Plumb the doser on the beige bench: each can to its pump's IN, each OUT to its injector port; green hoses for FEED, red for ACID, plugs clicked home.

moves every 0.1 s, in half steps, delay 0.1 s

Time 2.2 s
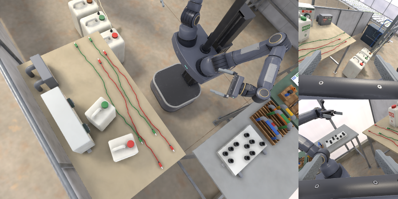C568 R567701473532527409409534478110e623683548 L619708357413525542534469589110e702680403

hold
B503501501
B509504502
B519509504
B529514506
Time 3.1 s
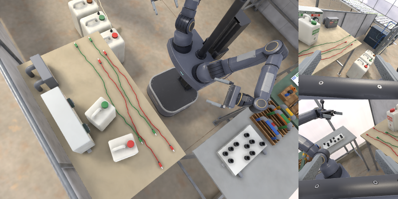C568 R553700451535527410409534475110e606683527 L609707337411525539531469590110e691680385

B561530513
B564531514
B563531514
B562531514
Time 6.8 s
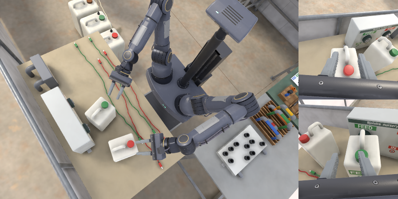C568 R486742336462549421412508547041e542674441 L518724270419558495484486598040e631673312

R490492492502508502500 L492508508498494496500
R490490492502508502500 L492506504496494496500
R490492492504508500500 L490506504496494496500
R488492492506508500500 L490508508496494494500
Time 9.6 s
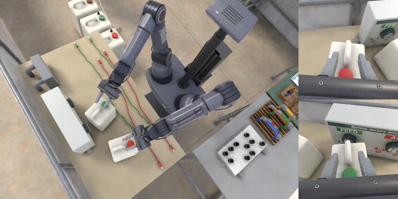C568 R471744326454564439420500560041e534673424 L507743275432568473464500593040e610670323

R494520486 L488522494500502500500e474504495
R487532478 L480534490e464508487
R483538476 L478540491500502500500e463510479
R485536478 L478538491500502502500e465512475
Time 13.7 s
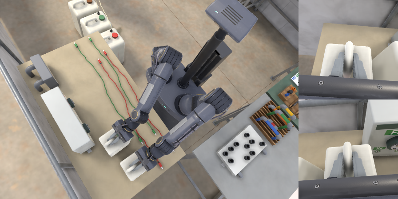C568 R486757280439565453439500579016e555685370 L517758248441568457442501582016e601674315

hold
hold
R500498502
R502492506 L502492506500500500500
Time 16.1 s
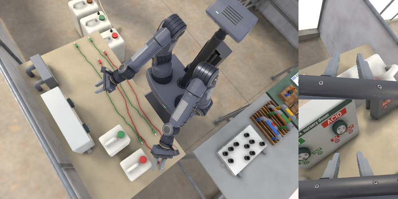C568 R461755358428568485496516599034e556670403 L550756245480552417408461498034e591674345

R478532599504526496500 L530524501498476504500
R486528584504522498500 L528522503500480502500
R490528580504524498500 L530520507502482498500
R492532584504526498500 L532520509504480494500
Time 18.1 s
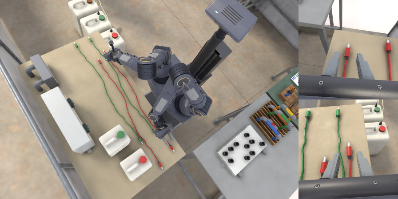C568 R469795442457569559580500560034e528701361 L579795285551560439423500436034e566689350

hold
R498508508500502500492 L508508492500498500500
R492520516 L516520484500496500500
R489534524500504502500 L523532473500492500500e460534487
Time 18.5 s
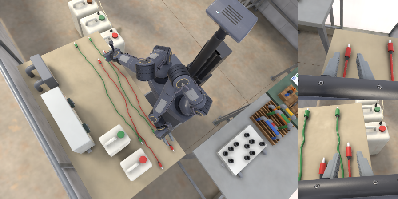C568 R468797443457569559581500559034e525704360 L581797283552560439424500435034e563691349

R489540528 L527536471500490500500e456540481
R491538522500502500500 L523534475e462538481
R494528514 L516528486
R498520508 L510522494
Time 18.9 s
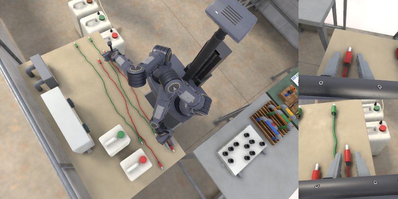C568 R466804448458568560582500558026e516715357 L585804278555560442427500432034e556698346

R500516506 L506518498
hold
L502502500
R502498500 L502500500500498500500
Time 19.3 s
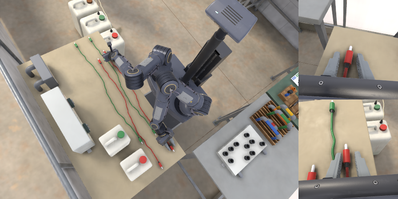C568 R466807448458568560582500558026e515719356 L585806278555560442427500432034e554700346

hold
hold
R502498500500500500474 L502498500500500502466
hold
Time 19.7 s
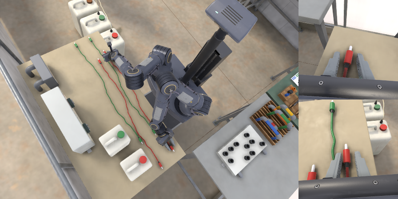C568 R466807448458568560582500558026e515719356 L585807278555560442428500431034e554700345

hold
L502500502
hold
hold
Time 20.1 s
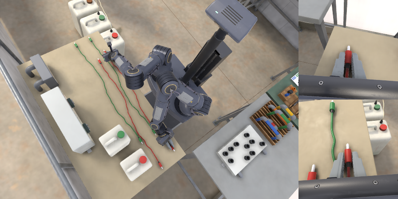C568 R466806448458568560582500558014e515719356 L585806278555560442428500431013e554700345

R500496500 L500496500
R498474498500498500500 L494474504500504500500
R492448494500496500500 L482448510498506500500
R482432484502490500500 L459434525494514504500
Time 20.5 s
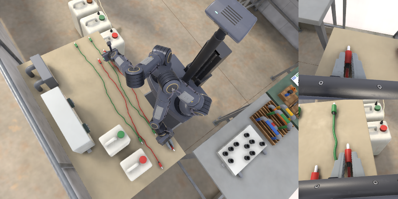C568 R465802448457569559581500559013e517712359 L583801279554560441426500433013e558695347

R467428475502482500500 L433432536494522506500
R455436469502476498500 L413440546492528508500
R451446467502474498500 L403450548492532508500
R449458467502474498500 L401460550492532508500
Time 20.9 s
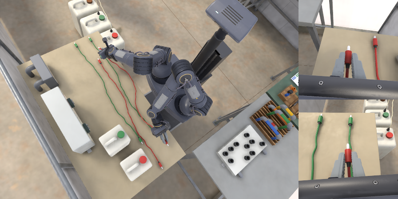C568 R456789442450568553571498570013e525695369 L567789288538559429415492448013e572686357

R449462467500472498500 L397464551494534510500
R447464467500470498500 L393470553494536510500
R449470469500470498500 L395474553496536510500e519502540
R449474467500468500500 L393478555496536510500
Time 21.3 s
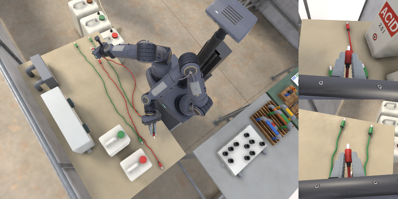C568 R445782435441569542555496584013e526686380 L545783299515558420406485471013e578685365

R451478469500468500500 L393482555498536512500
R451482467500468498500 L393486555498536512500
R453484467500468498500 L393486557498536512500
R455488467498468500500 L391490559500538512500
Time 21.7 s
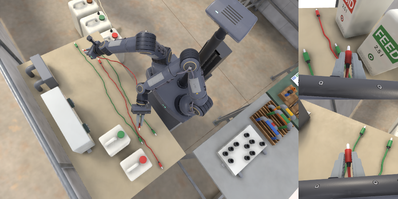C568 R434778429434570528535495594013e524682390 L522779311490557419403477496013e579687371

R457492467498466500500 L391492559500538512500
R459494467498466500500e477494557 L391496557502536510500e486520520
R461496469498466500500 L393496559502536510500
R461500467498466500500 L391498559502536510500
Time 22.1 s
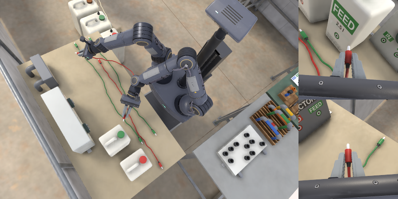C568 R425778422430571510511496599013e520681400 L499778323466556425407470520013e576691375

R461504467498466500500 L391500559504538512500
R463508465498466502500 L391504557506536510500
R465510465498464502500 L391506557506536510500
R467514465498464502500 L391510555506536510500
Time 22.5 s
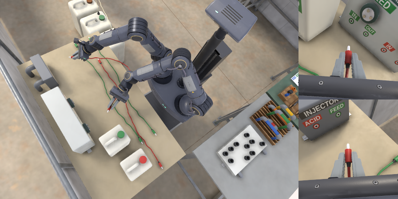C568 R416780415429570492486497599013e513684405 L476779336444556438417463542013e569696375

R467518467496466500500 L393512555506536510500
R467520465496466502500 L395518551506536508500e454546495
R467524463498466502500 L393524549506536508500
R465530463498466502500 L393530545508534508500
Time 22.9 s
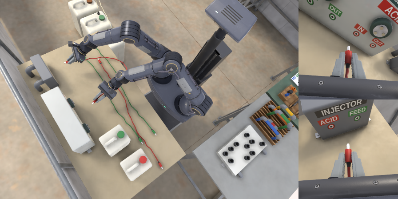C568 R409784408433569473462499593013e504691405 L454783347428554457432457560013e560705374

R463532461498468500500 L395536541508532508500
R459532459498472500500e450558489 L403540524506528508500
R457530457498478502500e456558485 L414538510506524506500
R463522463498486502500 L434528494504516504500
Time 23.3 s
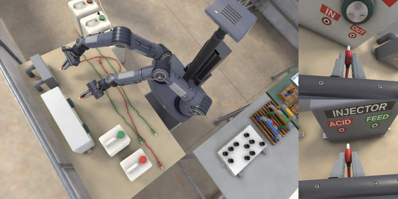C568 R400792400440569460444500583013e494703403 L433791354419553475447451570013e548719366

R471512475 L458514485
R486502486 L482506488
hold
hold
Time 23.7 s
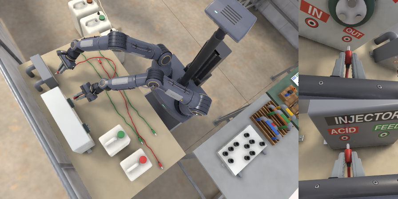C568 R395794397441569458442500582013e491707402 L427793352418552478450450571013e543724361

hold
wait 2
L506498498
hold
L504498498
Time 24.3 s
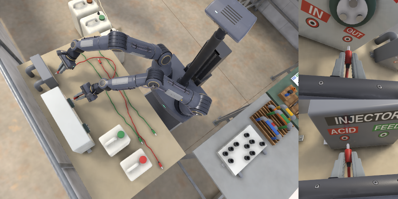C568 R395794397441569458442500582013e491707402 L427794352418552478450450571013e544723361

hold
hold
hold
R500496490500496500500 L498498490
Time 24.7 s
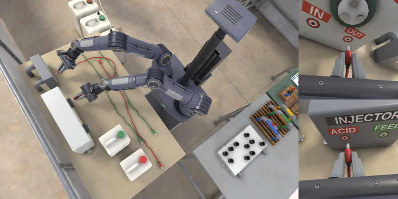C568 R395794397441569458442500582013e491707402 L427794352418552478450450571013e543723361

R496496480502494500500 L492498482502502500500
R492496480 L490498480
R492496486500498500500 L490496486
R490496492 L492496490
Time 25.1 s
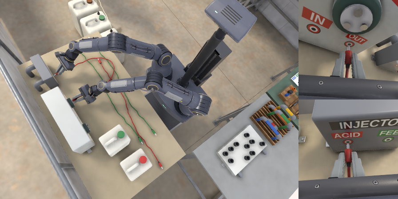C568 R393793393442569457440500580013e491708401 L424794348418552479450450571013e542725356

R490498490498500502500 L490498490498500502500
R488498488 L490498488
R486496488 L488498486
R482496484 L482498484500498502500
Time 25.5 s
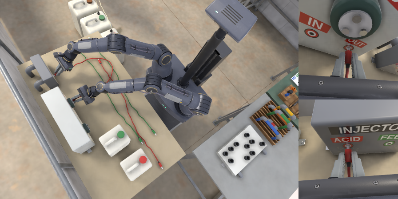C568 R392794392442569456440500580013e489711401 L422793347417552479450450571013e540727353

R480496482498500504500 L480498482
R478496483496500506500 L478498481498498504500
R473496479 L473498477
R469496475496502506500 L469498475496498506500
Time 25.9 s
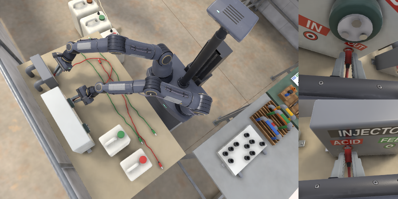C568 R391794392443569455439501579013e488713401 L421793346418552478450450571013e539730351

R465496473496502508500 L469496475
hold
R469496475 L473496479
R484496486498502506500 L484498484498500506500
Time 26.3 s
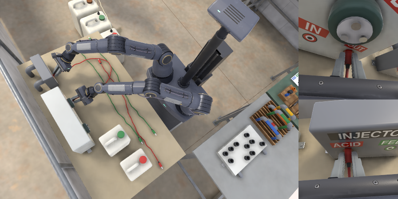C568 R390794391442569456440501580014e488714400 L421793346418552478450450571013e539731350

R494496492500502504500 L494498492500500504500
R500496498500500502500e506494494 L502498496500500502500
R506496500e504496494 L506498498500500500500
R506496500500500502500e502498498 L506498498
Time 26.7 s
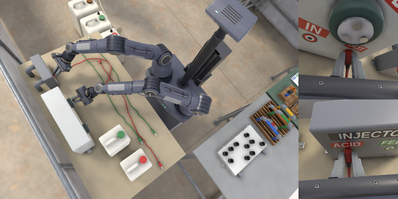C568 R390794391442569456440500580014e489712399 L421793346417552479450450571013e539728351

Re500500502 L506498498
hold
hold
R506496500500500500521 L506498498500500500521
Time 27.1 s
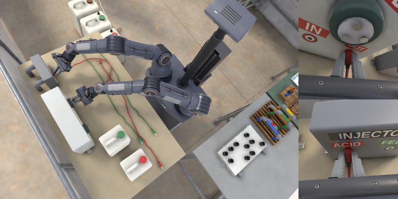C568 R390794391442568456440500580014e489711399 L421793346417552479451450571013e540727352

R506496500
hold
hold
hold
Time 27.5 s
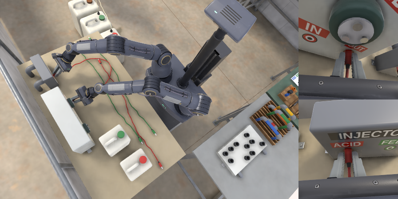C568 R390793391441568456440500580030e489711400 L421794346417552479451450571027e540727352

hold
R504496502 L506496502
R514478512 L520480504
R527454521500504500500 L540458509500498500500
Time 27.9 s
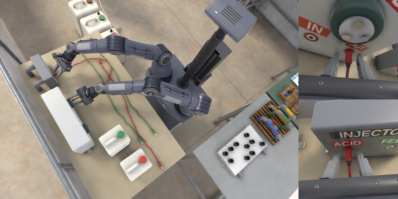C568 R391792392442569456440500580035e490710400 L422793346417552479450450571034e541725353

R541436539502510500500 L568440512e545420549
R551434549502516502500 L588440512500496498500e562414563
R557436561500522502500 L602440506498494498500e572414564
R558446563500526502500 L604450503498494496500e573428556
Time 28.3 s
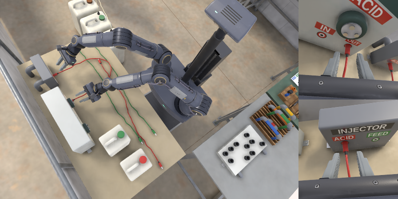C568 R401779402437568463449499586035e500695403 L439780348418553477448450570034e553708365

R556454565500530502500 L606454499500492496500e577434548
R556458567500532502500 L610460497500488496500
R552462567500534502500 L612466491498486494500
R550466567502536502500 L614468485498482492500
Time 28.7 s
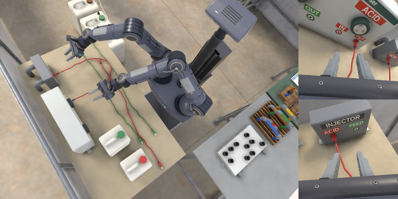C568 R412771415429567478470499595035e513684408 L460772348422555471442452566034e570695374

R546472563502538500500e548468509 L609474475498478490500
R539480559500538500500e538478501 L603484469498474490500
R531488555500538502500 L599490464498470488500
R527492553502540502500 L595494462498468486500
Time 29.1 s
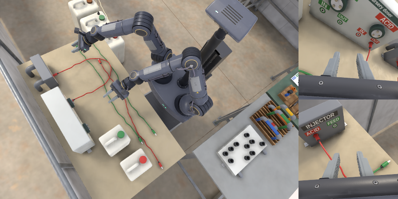C568 R420767428425566499497498600035e522678410 L482768341432559457428457555034e583684371

R525494549502540502500 L591498460498468486500
R523496547502540502500 L591500456496466486500
R521502546500538502500 L587502456496464484500
R517506544500538502500 L583506454498462484500
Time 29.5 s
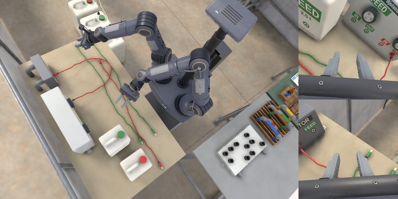C568 R424766438427565521525498597035e525677408 L500768332450564442414466537034e589679366

R513510536502536504500e485514462 L575510452498462484500
R511514532502534504500e479522447 L569512452498462484500
R507518526502532504500e473526453 L561516451498464484500
R501522524500530502500e469522475 L553520453498464484500
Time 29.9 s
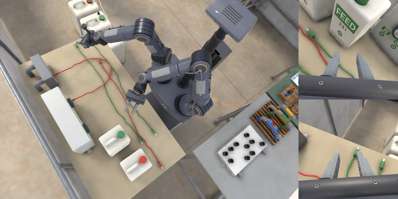C568 R426769445433563539548498588035e521681400 L514770322474567431404476513034e588679363

R496526518500528502500e466524483 L545524453498464484500
R492528512500526504500e464528481 L539526453500464484500
R490532508502526504500e461534479 L535530449500462484500
R486534506502526502500e458538481 L531532449498464486500
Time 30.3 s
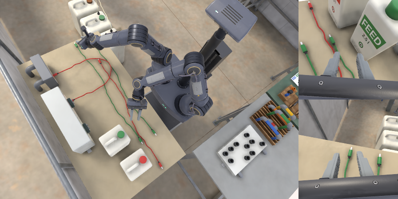C568 R424776448440562551564499576035e513687396 L522776312501568427402488487034e579683361

R484540506500524502500e456542481 L529538449498464486500
R482546506500522502500e452548483 L529544449498464486500
R480556510500520502500 L529556449500468486500e431542460
R478562513500518502500 L525560453500474490500e437544458
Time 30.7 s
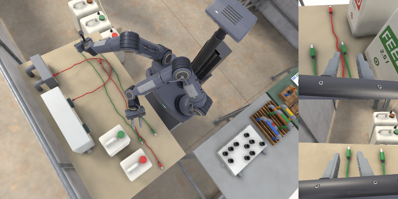C568 R420786450449561561576499565035e503697392 L527786302526565429407497463034e565691357

R484552512500510502500 L519550464500484494500
R490538510500504502500 L513538478500492496500
R498516506 L508518492
hold
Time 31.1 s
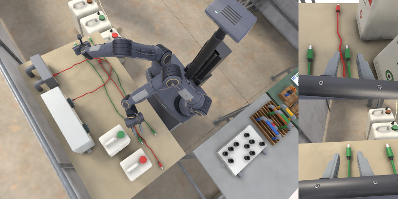C568 R417795452452560563579500561035e497705390 L529794296534564431410501456034e558697353

R502496500500500500500
R502496500
hold
hold
